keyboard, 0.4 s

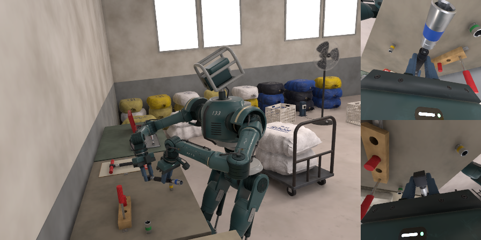R -215 614 1229, 19 95 -25, 70 5 71, 28. L -120 583 1136, -26 93 26, -70 0 -72, 20. Base. Camera 747, -2 25 97, 100 9 0

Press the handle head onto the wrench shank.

R> z18 L> f1 x20
